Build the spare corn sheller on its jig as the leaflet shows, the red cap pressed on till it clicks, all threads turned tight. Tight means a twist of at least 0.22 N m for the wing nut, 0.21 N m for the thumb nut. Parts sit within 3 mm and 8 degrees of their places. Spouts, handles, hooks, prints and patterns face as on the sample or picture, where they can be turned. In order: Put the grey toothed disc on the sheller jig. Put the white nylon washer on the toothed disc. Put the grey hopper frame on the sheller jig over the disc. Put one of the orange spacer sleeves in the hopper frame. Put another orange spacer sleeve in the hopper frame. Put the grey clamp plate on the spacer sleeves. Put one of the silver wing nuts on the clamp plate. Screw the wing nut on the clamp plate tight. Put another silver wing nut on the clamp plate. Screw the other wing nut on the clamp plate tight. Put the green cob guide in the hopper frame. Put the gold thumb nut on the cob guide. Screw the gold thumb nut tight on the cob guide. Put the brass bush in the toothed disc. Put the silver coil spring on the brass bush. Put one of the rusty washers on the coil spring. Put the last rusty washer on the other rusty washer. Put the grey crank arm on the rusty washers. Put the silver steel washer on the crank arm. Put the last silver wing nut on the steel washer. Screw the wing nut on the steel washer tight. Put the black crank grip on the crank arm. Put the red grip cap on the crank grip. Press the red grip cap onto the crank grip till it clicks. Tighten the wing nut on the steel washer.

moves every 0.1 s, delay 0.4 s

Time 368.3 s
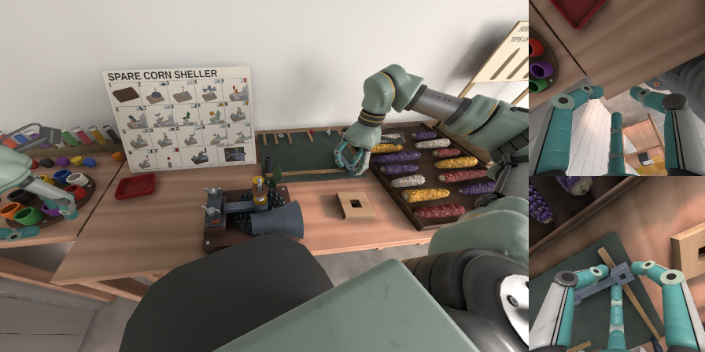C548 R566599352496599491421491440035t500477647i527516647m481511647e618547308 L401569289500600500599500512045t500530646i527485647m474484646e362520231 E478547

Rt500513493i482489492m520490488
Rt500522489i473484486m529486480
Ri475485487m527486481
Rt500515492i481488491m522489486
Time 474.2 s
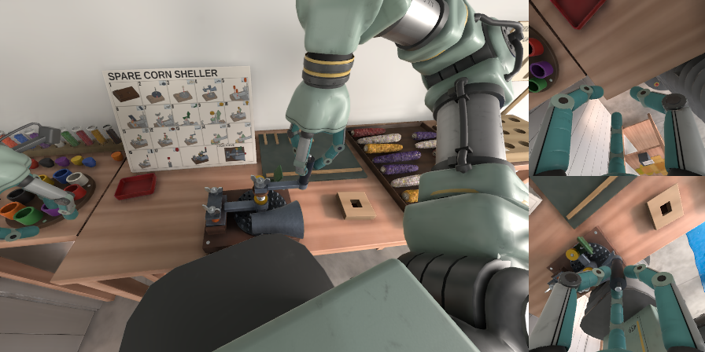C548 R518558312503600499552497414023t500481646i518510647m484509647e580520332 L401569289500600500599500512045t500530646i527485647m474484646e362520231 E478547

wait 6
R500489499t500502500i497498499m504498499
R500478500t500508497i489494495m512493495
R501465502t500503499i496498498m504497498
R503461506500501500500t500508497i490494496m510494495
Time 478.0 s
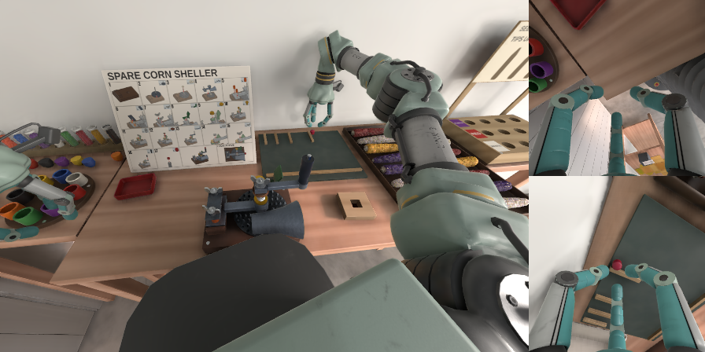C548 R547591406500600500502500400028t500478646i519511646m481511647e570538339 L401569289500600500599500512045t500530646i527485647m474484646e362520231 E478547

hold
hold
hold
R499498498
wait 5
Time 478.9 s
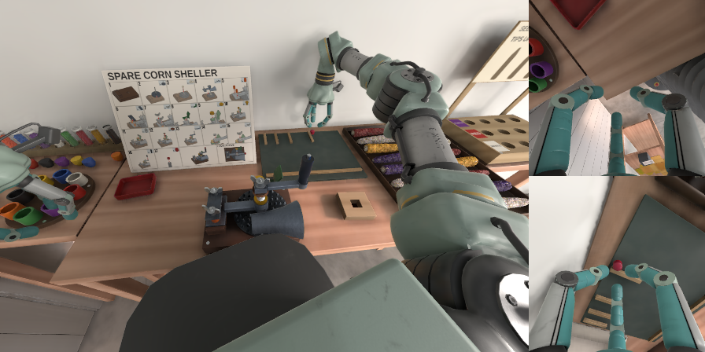C548 R546591407500600500502500400028t500478646i519511646m481511647e570538340 L401569289500600500599500512045t500530646i527485647m474484646e362520231 E478547

R500506497
R501514497
R501520497
R501519498500501500500
R500512499
hold
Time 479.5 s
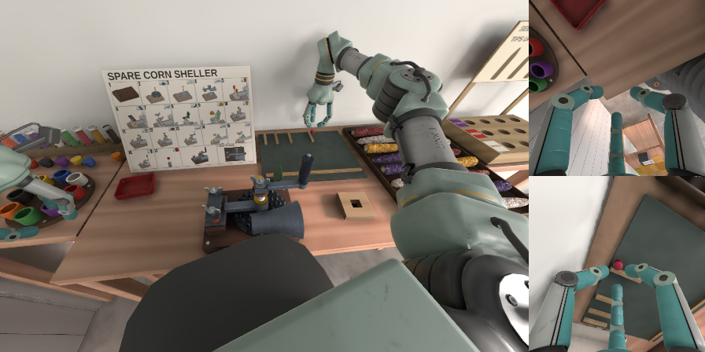C548 R546591407500600500502500400028t500478646i519511646m481511647e570538340 L401569289500600500599500512045t500530646i527485647m474484646e362520231 E478547

hold
hold
Rt500503500i497498500m504497500
Rt500504500i496498500
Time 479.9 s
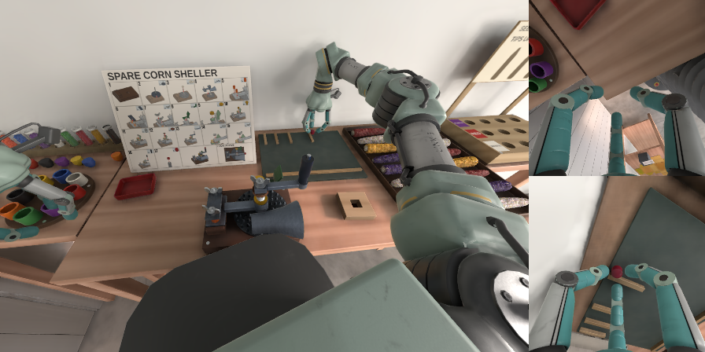C548 R546598406500600500502500400028t500478646i519511646m481511647e572542340 L401569289500600500599500512045t500530646i527485647m474484646e362520231 E478547

Rt500504500i496498500m505497499
Rt500504500i496498500m504498500
Rt500501500i499499499m502499499
Rt500504498i494497497m506497497
Rt500501500i499499500m502499500
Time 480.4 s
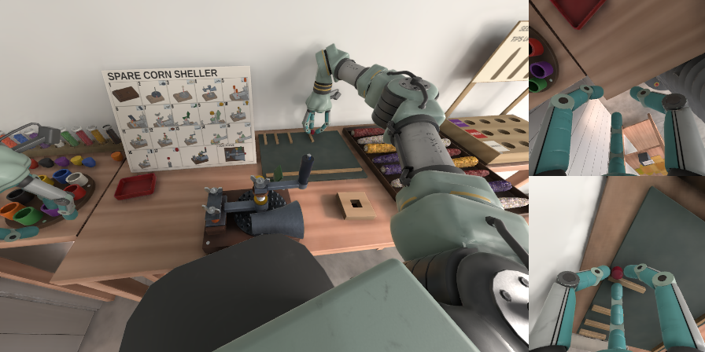C548 R546598406500600500502500400023t500481646i517510647m484509647e572542340 L401569289500600500599500512045t500530646i527485647m474484646e362520231 E478547

Rt500503499i496497498m504497498
Rt500505498i493496497m507496497
Rt500500501i501501501m498501501
Rt500499501i500500501m500500501
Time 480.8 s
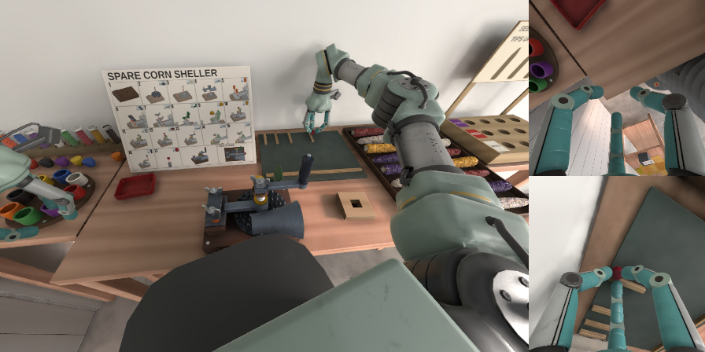C548 R546599406500600500502500400015t500484646i513508645m488507646e571542340 L401569289500600500599500512045t500530646i527485647m474484646e362520231 E478547

R500499498t500501500i497499499m503499499
Rt500502499
Rt500504499i496498498m504498498
R501500498t500503499
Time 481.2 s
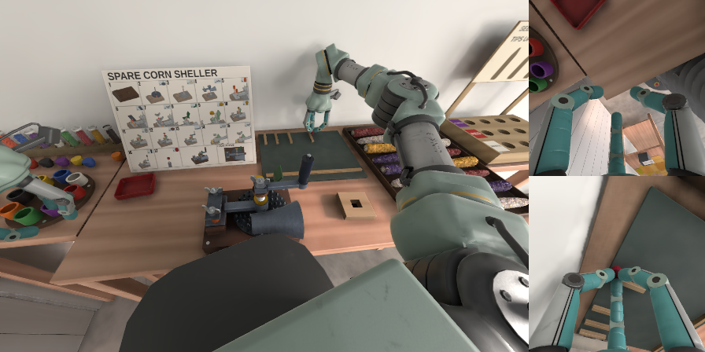C548 R546598406500600500502500400007t500487645i510506644m492505644e572542340 L401569289500600500599500512045t500530646i527485647m474484646e362520231 E478547

R504500499t500502499i498499499m502499499
R507500499t500500499i499499500m501500500
R510500499t500499500i500500501m500500501
R511499499t500499501i501500501
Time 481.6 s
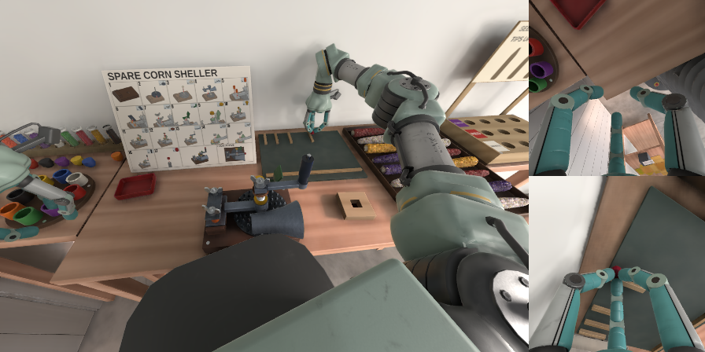C548 R546598406500600500502500400006t500488645i510506645m492505645e572542340 L401569289500600500599500512045t500530646i527485647m474484646e362520231 E478547

R512499500
R511500500i501501500m499501500
R508500499t500499500i502501500
Ri502501501m498501501
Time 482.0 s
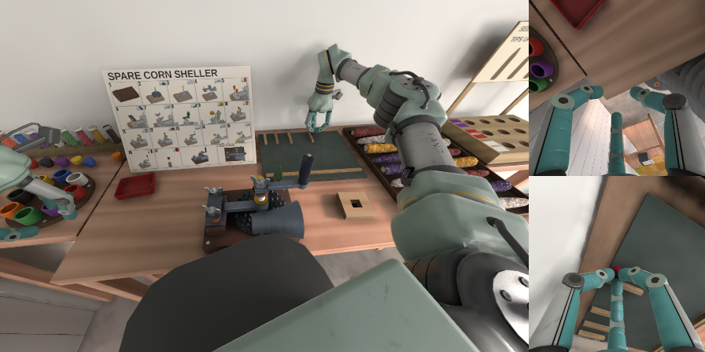C548 R548598406500600500502500400007t500487645i510506645m492505645e572542340 L401569289500600500599500512045t500530646i527485647m474484646e362520231 E478547

hold
hold
Ri499499500m500500499
Rm500500499
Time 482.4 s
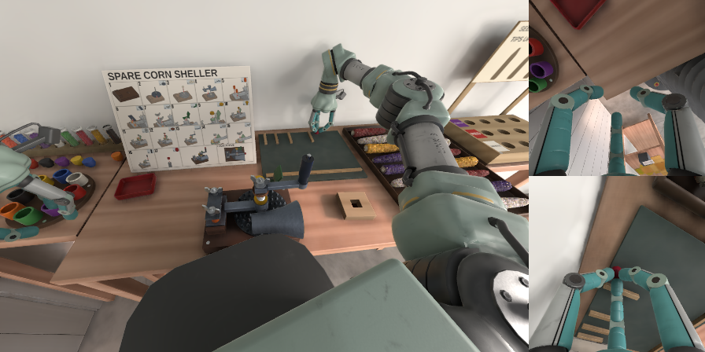C548 R551599407500600500502500400008t500487646i511506645m492505645e574542339 L401569289500600500599500512045t500530646i527485647m474484646e362520231 E478547

R501499499i500500499m500500501
R500498499i501500500m500500501
R500497499t500498500i502501500m499501500
Rt500497500i503502500m497502500
R500500499t500496500i504503500m496502500
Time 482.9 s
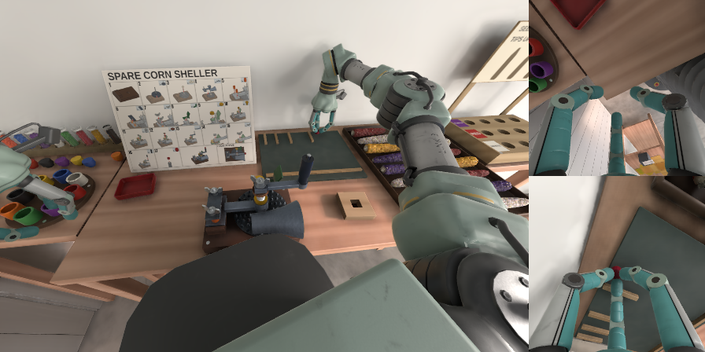C548 R552599407500600500502500400009t500487645i511506646m490505646e574542339 L401569289500600500599500512045t500530646i527485647m474484646e362520231 E478547

R500504498t500495501i506503501m492505501
R500506498t500495501i505503501
hold
Rm497501500
Rt500499500
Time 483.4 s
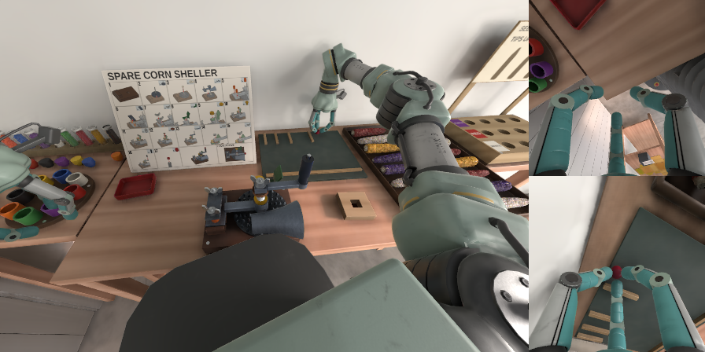C548 R552599407500600500502500400017t500483646i515509646m488507646e574542339 L401569289500600500599500512045t500530646i527485647m474484646e362520231 E478547

hold
hold
Rt500504500i496498500m504498500
Ri495497500
Rt500505500m504498500
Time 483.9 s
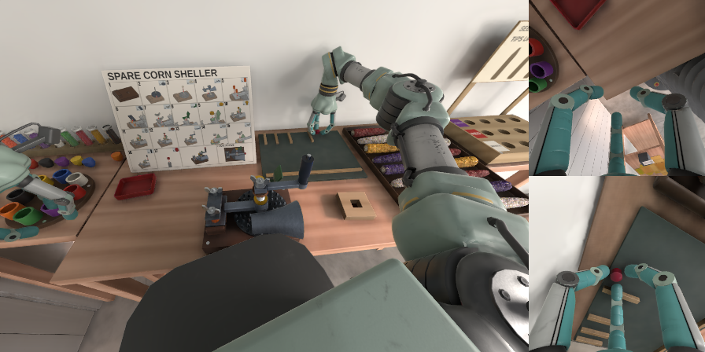C548 R552600407500600500502500400028t500478646i519511647m481511646e574543339 L401569289500600500599500512045t500530646i527485647m474484646e362520231 E478547

Rt500505500i495497500m504498500
Rt500505500i495497500m504498500
Rt500499500i499500500m504498500
Rt500501500i498498499m501500500
Rt500507497i492494495m506496496
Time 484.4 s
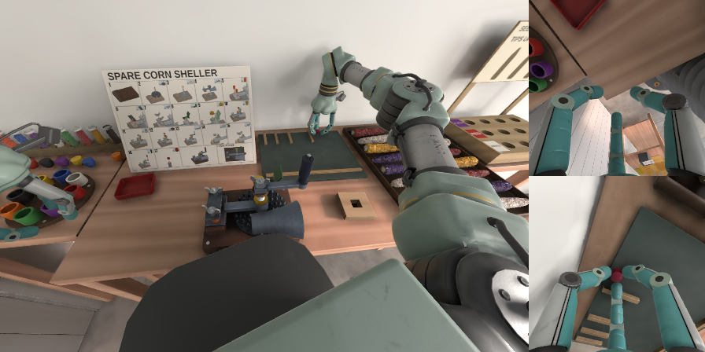C548 R552600407500600500502500400021t500482646i516509647m484509647e574543339 L401569289500600500599500512045t500530646i527485647m474484646e362520231 E478547

Rt500512495i486491492m512493493
hold
Ri487492493m511494494
hold
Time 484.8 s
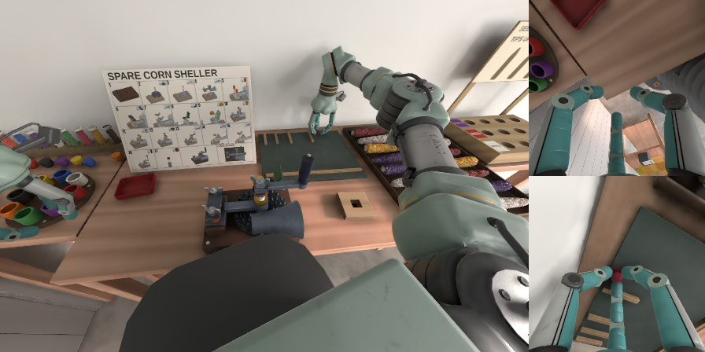C548 R552600407500600500502500400016t500483647i514508648m487507647e574543339 L401569289500600500599500512045t500530646i527485647m474484646e362520231 E478547

hold
hold
hold
hold
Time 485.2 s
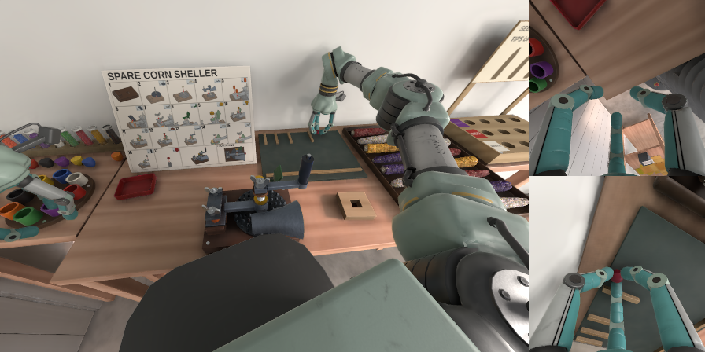C548 R552600407500600500502500400013t500486647i513508647m488507646e574543339 L401569289500600500599500512045t500530646i527485647m474484646e362520231 E478547

R500489497
R499479494
R494469482
R489466469
R484465454
R482465446t500510495i487491493
R480465441499500500500t500512494i486490492m513493493
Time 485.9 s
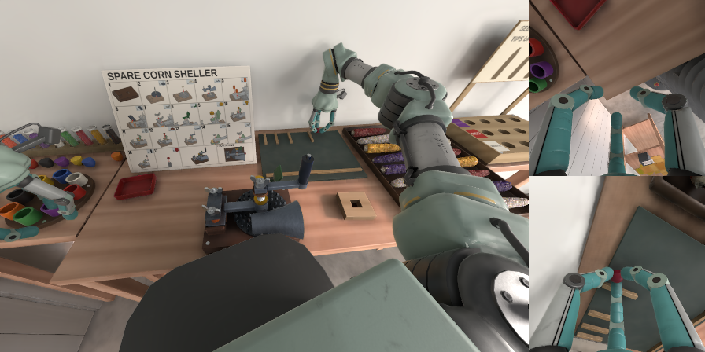C548 R552597406500600500502500400013t500486647i513508647m488507646e574542339 L401569289500600500599500512045t500530646i527485647m474484646e362520231 E478547

R480466440t500513493i484489490m515493491
R479466440i483489489m515492491
R479466441
R479466441
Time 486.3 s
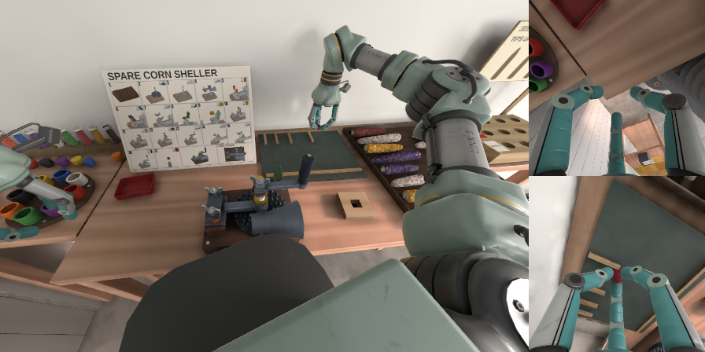C548 R547587394500600501502501400013t500486647i512508647m488507646e585536334 L401569289500600500599500512045t500530646i527485647m474484646e362520231 E478547

R479465441
R479465440
R479465440499501500500
R479466440
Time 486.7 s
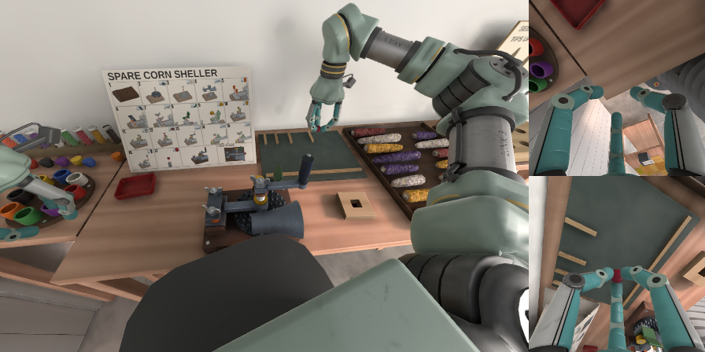C548 R540574372500600501502501400013t500486646i512508647m488507646e593531329 L401569289500600500599500512045t500530646i527485647m474484646e362520231 E478547

R479466440e489486502
R480466441
R480466441
R479466441
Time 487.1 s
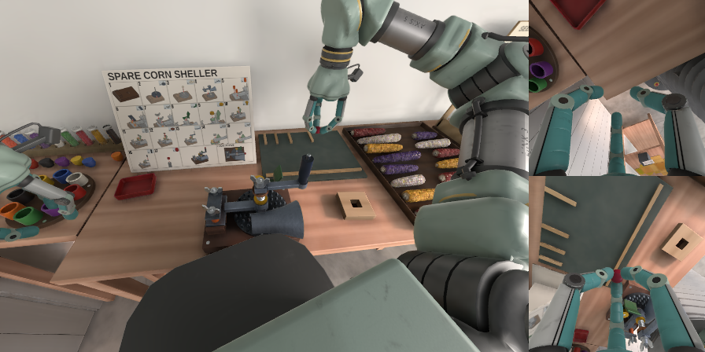C548 R534565355500600501501501400013t500486646i512508647m488507646e595526326 L401569289500600500599500512045t500530646i527485647m474484646e362520231 E478547

R479466441
R481468444
R483473450
R488485464
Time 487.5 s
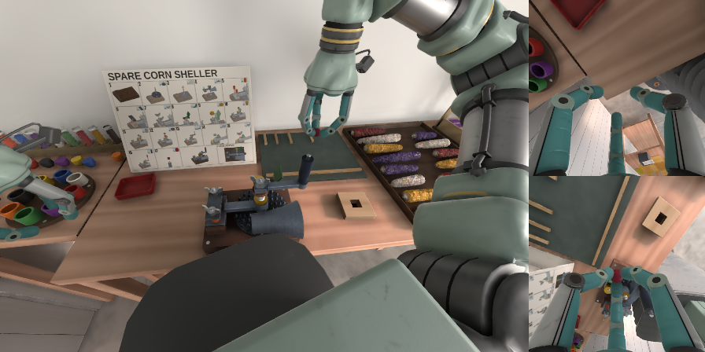C548 R526552333500600501501501400013t500486646i512508647m488507646e591521326 L401569289500600500599500512045t500530646i527485647m474484646e362520231 E478547

R493498478
R498504490i484488490
Rt500509496i489491493m510495495
hold
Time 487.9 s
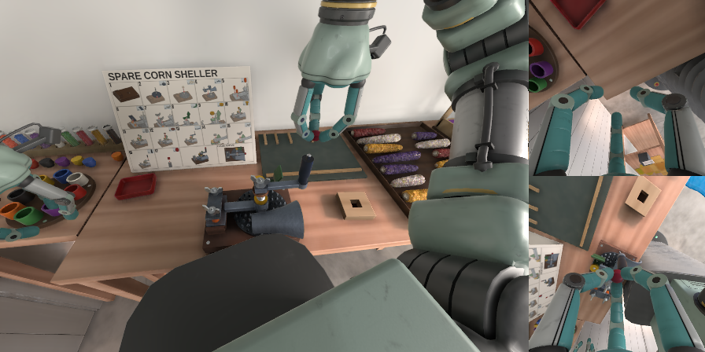C548 R520542315500600501501501400013t500486646i512508647m488507646e583513328 L401569289500600500599500512045t500530646i527485647m474484646e362520231 E478547

Ri488491493
hold
hold
hold
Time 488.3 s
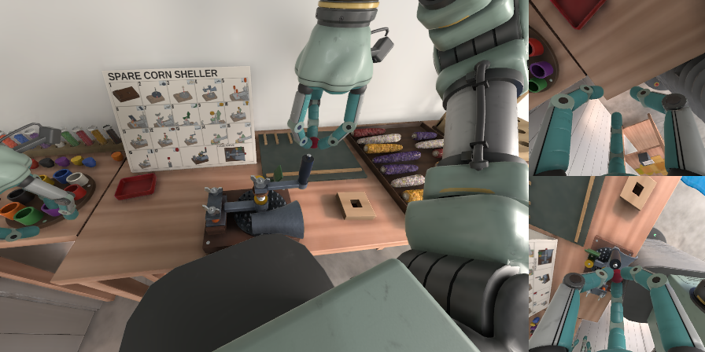C548 R519543311501600500501500400013t500486646i513507647m488507646e579513329 L401569289500600500599500512045t500530646i527485647m474484646e362520231 E478547

hold
hold
R501500500
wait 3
R500499499
hold
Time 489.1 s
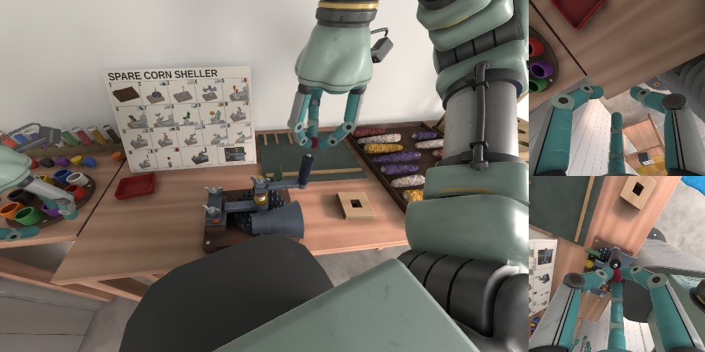C548 R519543311500600500501500400013t500486647i513507647m488507646e579513329 L401569289500600500599500512045t500530646i527485647m474484646e362520231 E478547

hold
R500506500
R499513502
R500517502500500501500
R500514501
R500509500
hold
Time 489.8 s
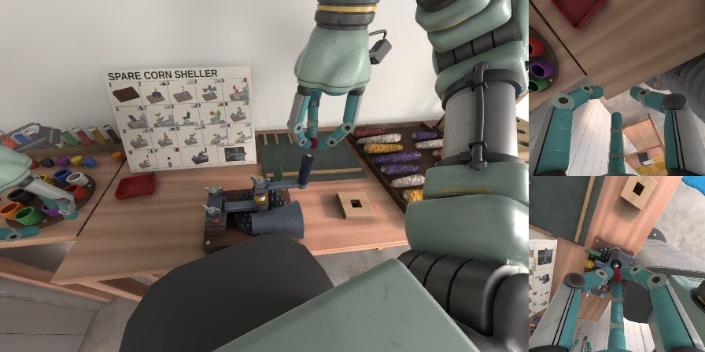C548 R518544311500600500501500400013t500486647i513507647m488507646e579514329 L401569289500600500599500512045t500530646i527485647m474484646e362520231 E478547

R500501498
R500500498
R501501498
R502501499
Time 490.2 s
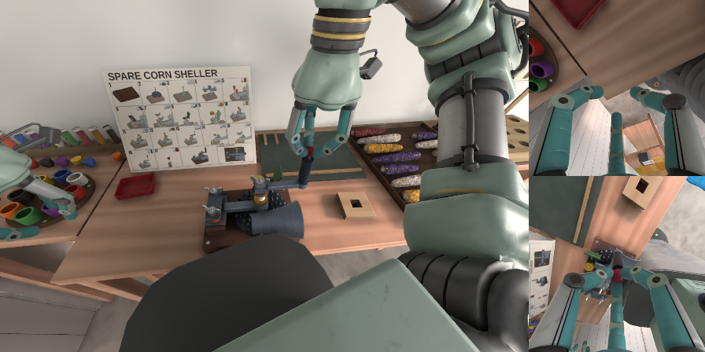C548 R518549312500600500501500400013t500486647i513507647m488507646e579518331 L401569289500600500599500512045t500530646i527485647m474484646e362520231 E478547

R502501500t501511495i487491493m511495495
Rt501510495i488491493m510495495
R500500500
R499500500
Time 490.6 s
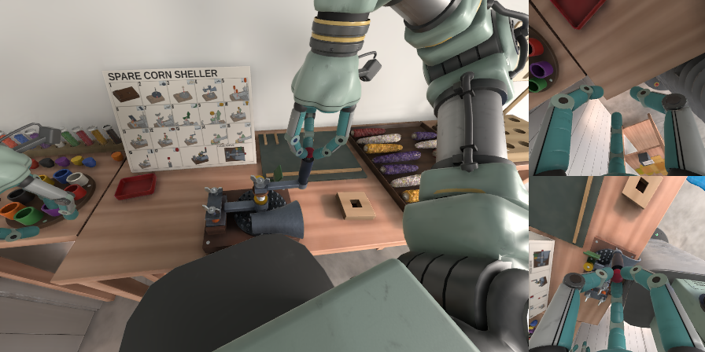C548 R518549312500600500501500400013t500486647i513507647m488507646e579518331 L401569289500600500599500512045t500530646i527485647m474484646e362520231 E478547

hold
R500500499
Rt501510495i487491492m511494494
Rt501511494i485490491m512493493
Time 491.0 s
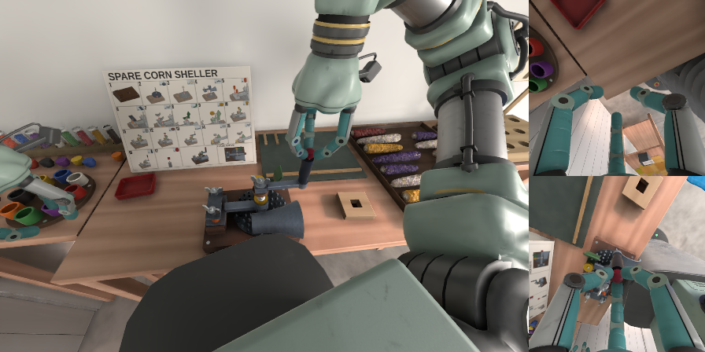C548 R518550312500600500501500400013t500486646i513507647m488507646e580519331 L401569289500600500599500512045t500530646i527485647m474484646e362520231 E478547

Rt501509496i487491493m510494495
hold
hold
R501500499t501510495
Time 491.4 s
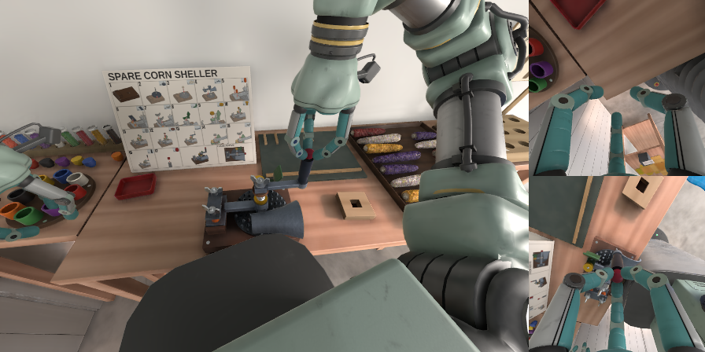C548 R518550312500600500501500400013t500486646i513508647m488507646e579519331 L401569289500600500599500512045t500530646i527485647m474484646e362520232 E478547

hold
hold
hold
R500499499t501507497i490493495m508496496
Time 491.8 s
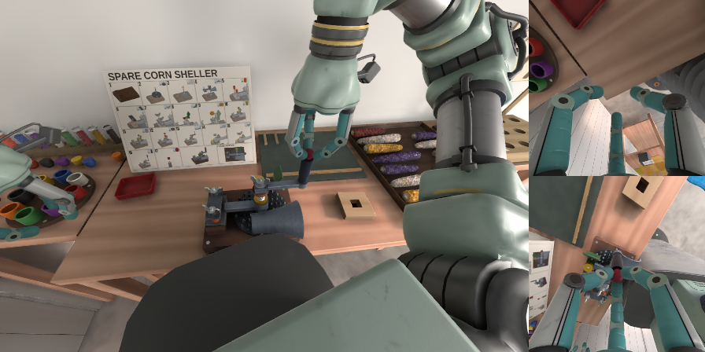C548 R518550312500600500501500400013t500486646i513508647m488507646e579519331 L401569289500600500599500512045t500530646i527485647m474484646e362520231 E478547

Rt500502499i497498499m503499499
Rt500499500i501500500m499500500
Rt500498500i502501500m498501500
Rt500497500i502501500m497501500
Rt500496500i503502500m497502500
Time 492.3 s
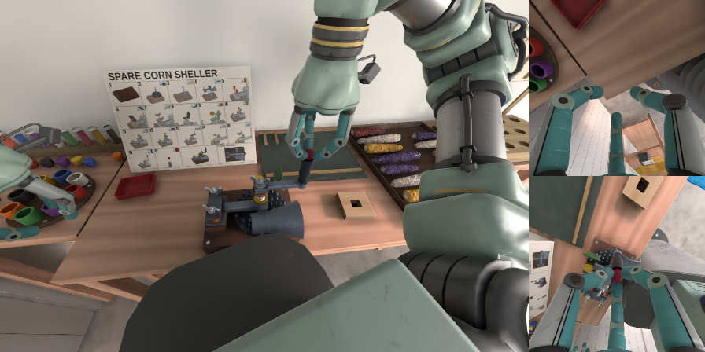C548 R518550312500600500501500400014t500486647i513508647m488507646e580519331 L401569289500600500599500512045t500530646i527485647m474484646e362520231 E478547

Rt500498500
Rt500499500i502501499m498501500
Rt500499500
Ri500500499
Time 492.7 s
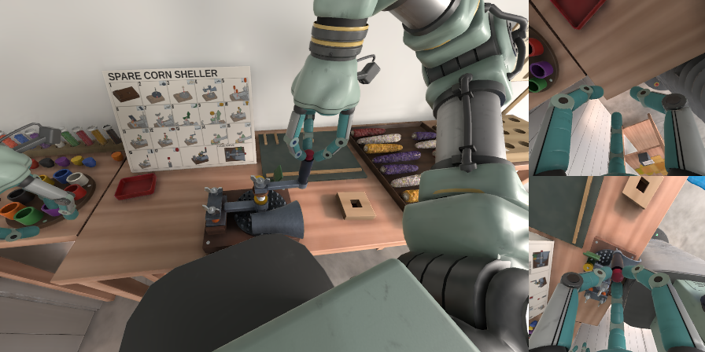C548 R518550312500600500501500400019t500483647i516509648m485508647e579519331 L401569289500600500599500512045t500530646i527485647m474484646e362520231 E478547

hold
R501497499
R501495499
R501489499
R501485499
R500487499
hold
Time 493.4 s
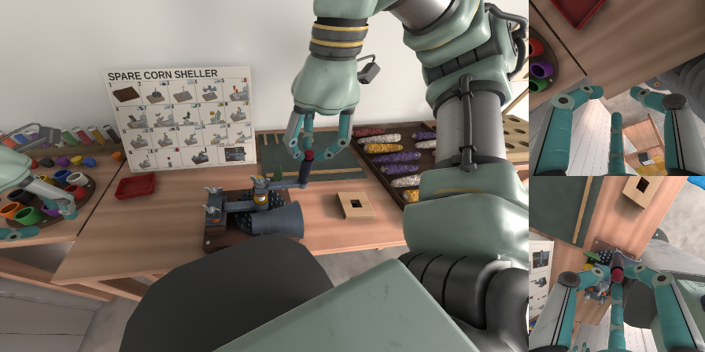C548 R518550312500600500501500400024t500480647i517510647m483510647e579519331 L401569289500600500599500512045t500530646i527485647m474484646e362520231 E478547

R500497499
hold
hold
Rt500505500i496497500m504497500
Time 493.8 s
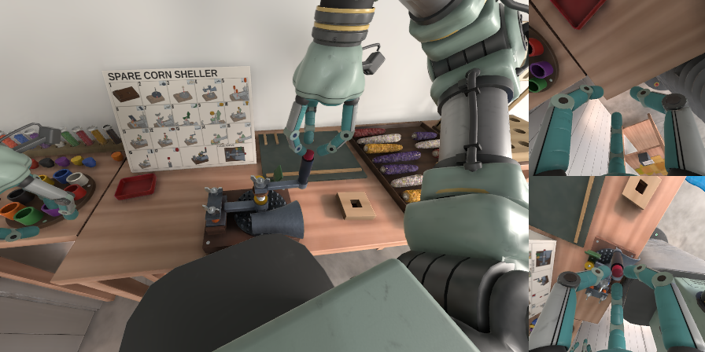C548 R518547312500600500501500400024t500480647i517510647m483510647e580516330 L401569289500600500599500512045t500530646i527485647m474484646e362520231 E478547

hold
Rt500506500i496497500m505498500
Rt500505500i495498500m505498500
Rt500505500i495498500m505498500
Rt500506500i495498500m505497500
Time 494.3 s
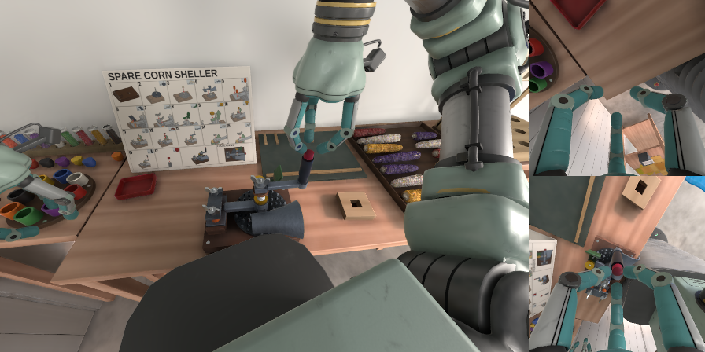C548 R518546312500600500501500400020t500483647i516509647m485509647e579516330 L401569289500600500599500512045t500530646i527485647m474484646e362520231 E478547

Rt500506500i495497500m505497500
Rt500506500i495497500m505497500
Ri495497500
Rt500505497i494496496m506496496
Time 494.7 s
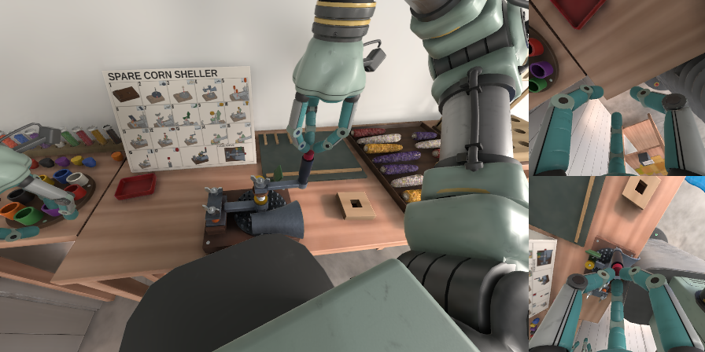C548 R518546312500600500501500400007t500489647i510506647m490506647e579516330 L401569289500600500599500512045t500530646i527485647m474484646e362520231 E478547

Rt500506497i494496496m507496496
Rm507496496
R501501499i494496497m507495497
R501505498
R501509498m507495496
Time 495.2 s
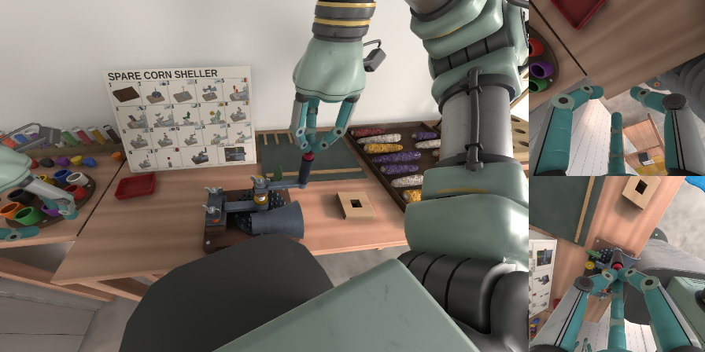C548 R518546312500600500501500400000t500493647i507504647m493504648e579516330 L401569289500600500599500512045t500530646i527485647m474484646e362520231 E478547

R500511498
R500512499t500509496i490494495m510494494
R500516500
R499516500
hold
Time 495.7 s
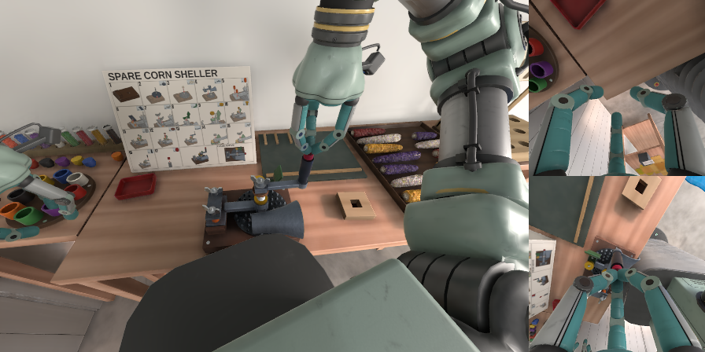C548 R518547312500600500501500400000t500494648i507504648m494504648e579517331 L401569289500600500599500512045t500530646i527485647m474484646e362520231 E478547

hold
R498515501
hold
hold
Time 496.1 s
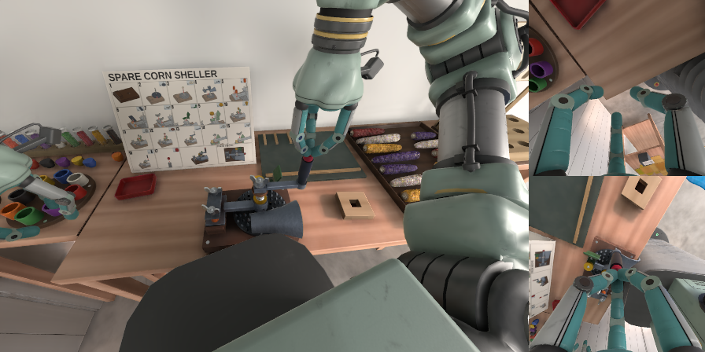C547 R524549312499600500500500400000t500494648i507504648m494504648e586518331 L407569289500600501599500511045t500530646i527485647m474484646e367521233 E478547

R499508501t500507496i492495495m508495495
R499501502t500498498i499500497m500500497
R499497501t500488500i508504499m491504499
R499494501t500488500i510506500m488506500
Rt500489501i511506501
Rt500495500i506503501
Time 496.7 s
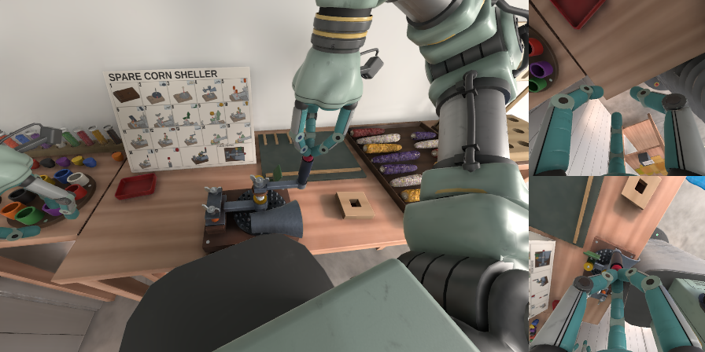C547 R524548312500600500500500400000t500493647i508504647m494504647e585518331 L407570290500600500599500511045t500530646i527485647m474484646e367521233 E478547

Ri502501500
R501500498
R501504499
R501507499
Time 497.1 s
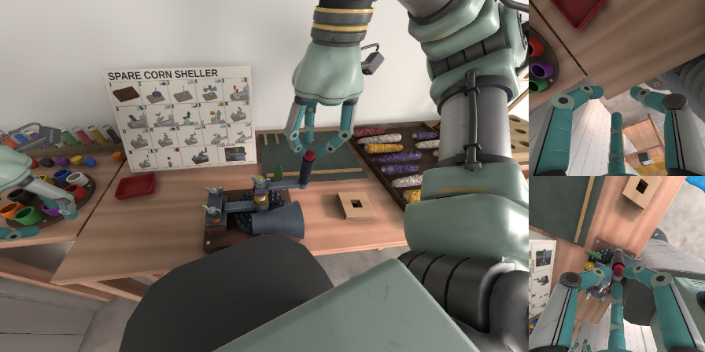C548 R518547312500600500501500400021t500482647i516509646m484509647e579516330 L401569289500600500599500512045t500530646i527485647m474484646e362520231 E478547

R501509499
R501509499
R501507499
hold
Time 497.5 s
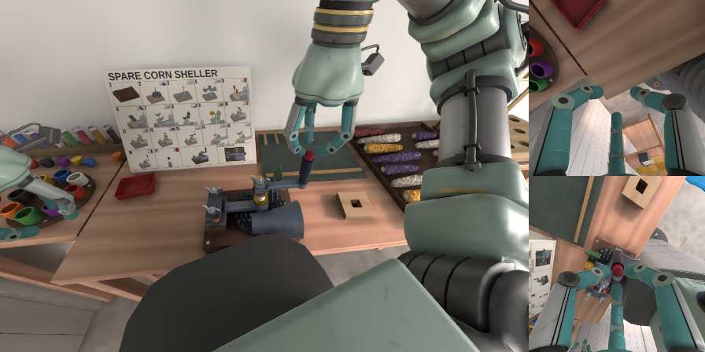C548 R518548312500600500501500400026t500479647i518510647m482510647e579517331 L401569289500600500599500512045t500530646i527485647m474484646e362520231 E478547

hold
R500499499
hold
hold
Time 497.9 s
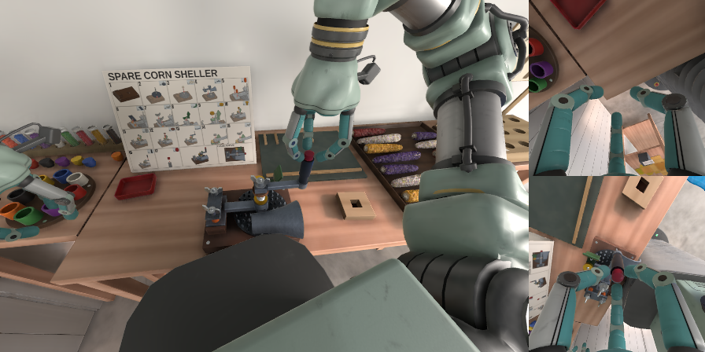C548 R518551312500600500501500400026t500479647i518510647m482510647e580519331 L401569289500600500599500512045t500530646i527485647m474484646e362520231 E478547

Rt500506500i496498500m505497500
hold
Rt500506500i496498500m505497500
Rt500504500i496497500m504498500
Rt500502499i497498499m503498499
Rt500505497i493496496m507496496
Rt500506496i492496495m508495495
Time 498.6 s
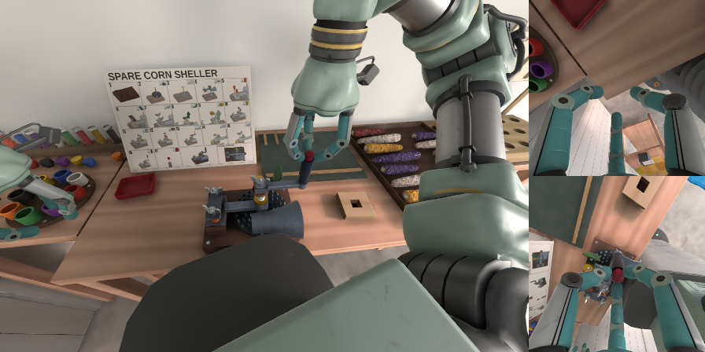C548 R518551312500600500501500400021t500483647i517510647m484509647e580519332 L401569289500600500599500512045t500530646i527485647m474484646e362520231 E478547

hold
hold
Rm507496496
hold
hold
Rt500504498i495497497m506497497
Rt500503499i496497498m505498498
R501497499i496498498m504498498
R501496499t500502499m503498498
R501495499t500503499i496498499
R501495499m504498498
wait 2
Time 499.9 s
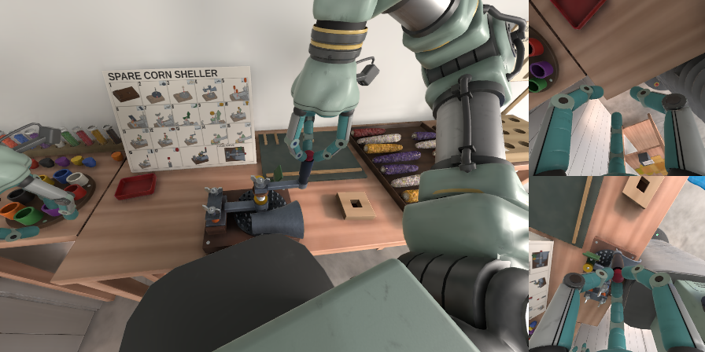C548 R518551312500600500501500400015t500486646i515508646m487507647e580519332 L401569289500600500599500512045t500530646i527485647m474484646e362520231 E478547

Ri497498498
Rt500502499
R500498499
hold
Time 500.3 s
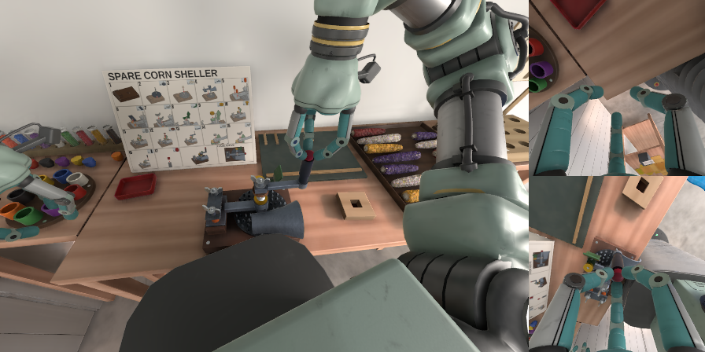C548 R518550312500600500501500400015t500486647i514508647m487508647e580519331 L401569289500600500599500512045t500530646i527485647m474484646e362520231 E478547

hold
Rm503498499
Ri498499499
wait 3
Rt500501500i499500500m501499500
Rt500499500i499500500m499500500
Rt500498500i501501500m499501500
Rt500497500i503501500m498501500
Rt500496500i504502500m497502500
Rt500492500i507504500m492504500
Rt500484500i513508500m486508500
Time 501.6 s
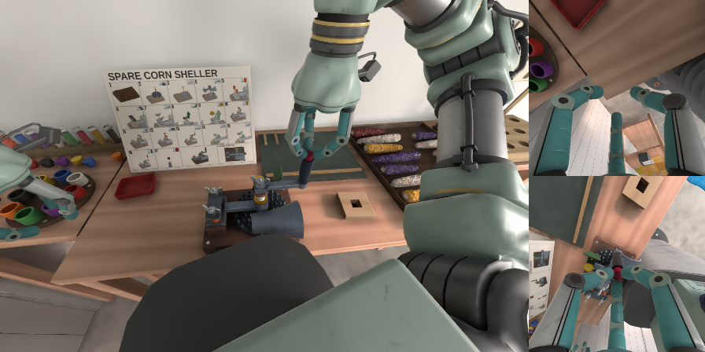C548 R518550312500600500501500400014t500486646i514508646m487507647e580518331 L401569289500600500599500512045t500530646i527485647m474484646e362520231 E478547

Rt500478500i519512500m480511500
Rt500475500i523514500m477513500
Rt500474500i524514500m476514500
Rt500474500i524514500m476514500
